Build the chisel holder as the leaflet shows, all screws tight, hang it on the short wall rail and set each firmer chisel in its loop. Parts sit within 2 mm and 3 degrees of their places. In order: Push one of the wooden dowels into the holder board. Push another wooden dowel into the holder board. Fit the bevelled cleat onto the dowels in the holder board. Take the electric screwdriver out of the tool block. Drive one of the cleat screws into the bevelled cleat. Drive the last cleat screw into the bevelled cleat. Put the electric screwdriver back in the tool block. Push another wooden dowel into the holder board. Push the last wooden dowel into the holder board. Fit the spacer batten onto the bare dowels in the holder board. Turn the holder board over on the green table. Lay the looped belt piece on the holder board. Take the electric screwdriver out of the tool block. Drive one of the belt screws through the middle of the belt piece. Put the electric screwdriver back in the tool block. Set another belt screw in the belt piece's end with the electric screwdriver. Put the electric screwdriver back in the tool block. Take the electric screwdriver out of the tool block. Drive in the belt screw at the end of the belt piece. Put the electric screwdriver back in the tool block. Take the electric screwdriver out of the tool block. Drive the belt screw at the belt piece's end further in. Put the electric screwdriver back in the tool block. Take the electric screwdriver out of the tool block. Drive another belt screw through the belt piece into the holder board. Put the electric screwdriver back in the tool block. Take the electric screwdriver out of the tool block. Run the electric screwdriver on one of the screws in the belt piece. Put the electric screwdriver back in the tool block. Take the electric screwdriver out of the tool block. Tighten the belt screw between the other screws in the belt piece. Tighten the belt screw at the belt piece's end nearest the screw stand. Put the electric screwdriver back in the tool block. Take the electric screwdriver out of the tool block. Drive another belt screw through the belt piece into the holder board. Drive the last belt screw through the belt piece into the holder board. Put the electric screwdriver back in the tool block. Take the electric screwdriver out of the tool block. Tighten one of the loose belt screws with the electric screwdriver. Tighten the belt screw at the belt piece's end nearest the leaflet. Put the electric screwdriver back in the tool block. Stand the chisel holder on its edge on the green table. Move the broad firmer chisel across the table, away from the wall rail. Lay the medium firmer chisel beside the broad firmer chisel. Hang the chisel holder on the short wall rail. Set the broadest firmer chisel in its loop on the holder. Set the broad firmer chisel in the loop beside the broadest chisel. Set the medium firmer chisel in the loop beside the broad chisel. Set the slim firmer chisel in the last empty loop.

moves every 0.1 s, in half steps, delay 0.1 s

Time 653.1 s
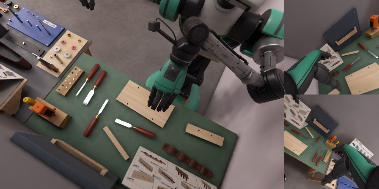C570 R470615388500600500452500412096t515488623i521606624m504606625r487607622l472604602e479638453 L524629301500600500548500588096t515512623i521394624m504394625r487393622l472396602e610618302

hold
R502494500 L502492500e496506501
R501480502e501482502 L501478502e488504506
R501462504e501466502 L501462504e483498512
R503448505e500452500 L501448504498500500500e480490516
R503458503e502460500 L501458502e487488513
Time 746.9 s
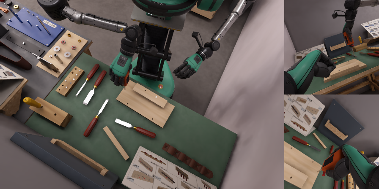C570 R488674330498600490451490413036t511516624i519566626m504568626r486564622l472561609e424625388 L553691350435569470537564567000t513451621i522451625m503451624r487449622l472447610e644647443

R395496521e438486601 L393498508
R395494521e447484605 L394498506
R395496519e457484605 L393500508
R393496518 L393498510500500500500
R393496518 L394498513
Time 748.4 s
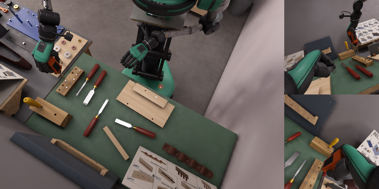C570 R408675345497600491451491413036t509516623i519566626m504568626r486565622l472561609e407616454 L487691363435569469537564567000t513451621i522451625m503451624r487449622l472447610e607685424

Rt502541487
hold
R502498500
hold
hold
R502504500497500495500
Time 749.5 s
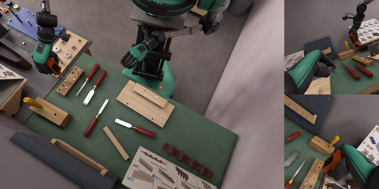C570 R406679345501599488450490414036t508516623i519565626m504568626r486565622l472561609e408616455 L488691363435569470537564567000t513451621i522451625m503451624r487449622l472447610e607685424

hold
R500498498
R501498496500498500500
R501498496t505541487
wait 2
R502496500
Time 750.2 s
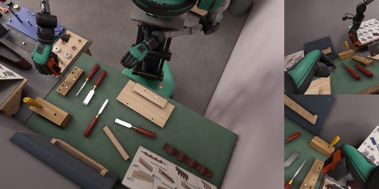C570 R406679344501599488451490413036t508516623i519565626m504568626r486565622l472561609e408616455 L488691363435569470537564567000t513451621i522451625m503451624r487449622l472447610e607685424

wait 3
R500500502
hold
R500502502
R502502500
R502504500
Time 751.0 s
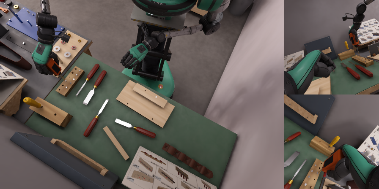C570 R406679344501599488451490413036t508516623i519565626m504568626r486565622l472561609e408616455 L488691363435569470537564567000t513451621i522451625m503451624r487449622l472447610e607685424

R502502500
hold
R500502500
hold
hold
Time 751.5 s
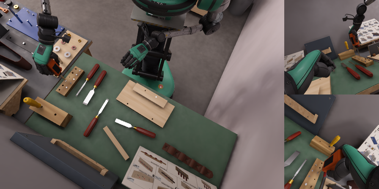C570 R407680344501599488451490413036t508516623i519565626m504568626r486565622l472561609e408616455 L488691363435569470537564567000t513451621i522451625m503451624r487449622l472447610e607685424

hold
R502490500
R501480502t506541487m501485494r502493498
R500474500
R500474500
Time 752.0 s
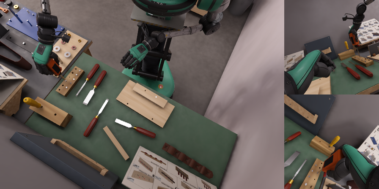C570 R407679344501599488451490413036t508516623i519565626m505568626r486565622l472561609e408616455 L487691363435569470537564567000t513451621i522451625m503451624r487449622l472447610e607685424

R502476500
R502474500
R500470502
R499466504498500500500
R499474504
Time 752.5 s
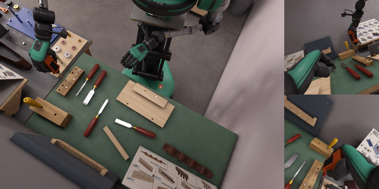C570 R407673345501599488451490413036t509516623i519565626m505568626r487565622l472561609e408616456 L488691363435569470537564567000t513451621i522451625m503451624r487449622l472447610e607685424

R500488502
hold
hold
hold
hold
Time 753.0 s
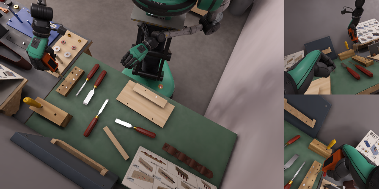C570 R406670345501599487451489413036t509516623i519565626m505568626r487565622l472561609e408615457 L487691363435569470537564567000t513451621i522451625m503451624r487449622l472447610e607685424

hold
Le507502485
Le513502470
R509496498t507541487 L506500499500498500500e515500471
R546496494 L532502495500486500500e516490518
R590496492 L559504493500472500500e517480568
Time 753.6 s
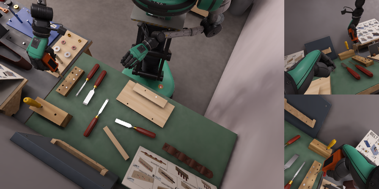C570 R407670345501599487451489413036t509516623i519565626m505568626r487565622l472561609e408615457 L488691363435569469537564567000t513451621i522451625m503451624r487449622l472447610e609685420

R613492491 L576506493500466500500e519474578
R615492490 L578506491500464500500e528474549
R612492487 L576506489500462500500e535480516
R612494485 L575506487500462500500e538484496
R612496485 L575506487498462500500e534486496
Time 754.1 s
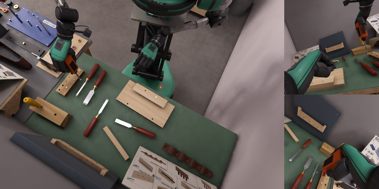C570 R433669342501599487451489413036t510516624i519566626m505568626r487564622l472561609e406617447 L506693360446569452516564575000t513451621i522451625m503451624r487449622l472447610e616679432

R614494487e500508402 L577504485498462500500e527486500
R613494489e509506391 L577506487500464500500e522486503
R613496489e519506383 L576506489500464500500e518488500
R613496489e530508380 L575506488500462498500e515492497
R613494489e542508378 L568506489500464498500e509494498
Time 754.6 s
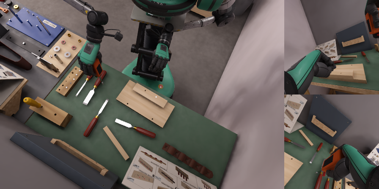C570 R462668339501599487451489414036t510516624i519566626m505568626r487564622l472561609e407620421 L526694356464569437491564576000t513451621i522451625m503451624r487449622l472447610e623676431

R611494489e554508381 L545504494500476498500
R614496487e568510382
R614496487e577510390
R614494487t504541487i501476491m499485494r501494498e589508399 L500500500500500500500
R611494489e594504411
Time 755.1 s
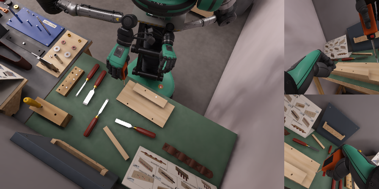C570 R492667335501599487451489413036t510516624i519566626m505568626r487564622l472561609e422622390 L536695354476569432479564574000t513451621i522451625m503451624r487449622l472447610e624675431

R609496490e600500423
R590504492e581488443
R567514495e560486463
R533512497e535492481
R510504500
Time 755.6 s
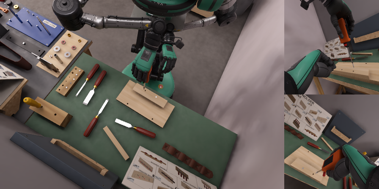C570 R517669332501599487451489413036t510516624i520565626m504568626r487564622l472561609e444621372 L536695354475569432479564574000t513451621i522451625m503451624r487449622l472447610e625675431

hold
hold
hold
hold
R499506498501500502500
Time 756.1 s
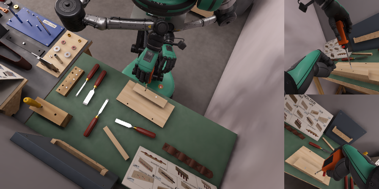C570 R518670332501599487451489413036t510516624i520565626m504568626r487564622l472561609e445621371 L536695354475569432479564574000t513451621i522451625m503451624r487449622l472447610e625675431

R497514497503500503500
R498512500
hold
R500498500
hold
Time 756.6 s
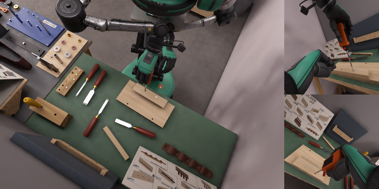C570 R518672332500599489451490413036t510516624i520565626m504568626r487564622l472561609e446622371 L536695354475569432479564574000t513451621i522451625m503451624r487449622l472447610e625675431

hold
hold
hold
R502498500
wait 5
R500502500
R500508500
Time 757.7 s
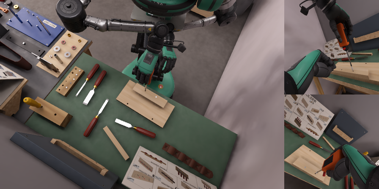C570 R518672332500599488451490413036t510516624i520565626m504568626r487564622l472561609e446622371 L536695354475569432479564574000t513451621i522451625m503451624r487449622l472447610e625675431

R500510500
R500508502
R500504502
hold
Rm501484493
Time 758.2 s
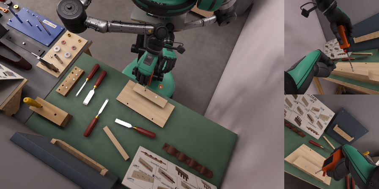C570 R518675332500599489451490413036t510516624i520565626m504568626r487564622l472561609e446623371 L536695354475569432479564574000t513451621i522451625m503451624r487449622l472447610e625675431

hold
hold
R500502500
R500508500
R500512500
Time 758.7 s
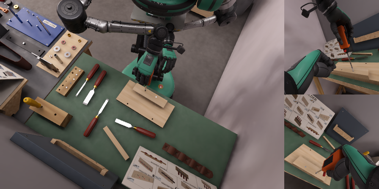C570 R518675332500599489451490413036t510516624i521565626m506568626r487564622l472561609e446624371 L536695354475569432479564574000t513451621i522451625m503451624r487449622l472447610e625675431

R500512500
hold
R501502502
hold
hold
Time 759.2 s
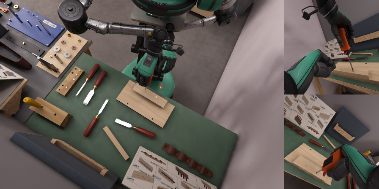C570 R518678332500599489451490413036t509516624i521565626m506568626r487564622l472561609e446625371 L536695354475569432479564574000t513451621i522451625m503451624r487449622l472447610e625675431

R500500500
R500502500
hold
hold
R500504500
R500506500
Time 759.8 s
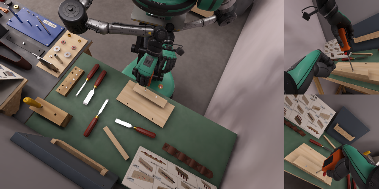C570 R518678332500599488451490413036t509516623i521565626m506568626r487564622l472561609e446625371 L536695354475569432479564574000t513451621i522451625m503451624r487449622l472447610e625675431

R500508500t506541487r501495499
R500510500
hold
R498512500
hold
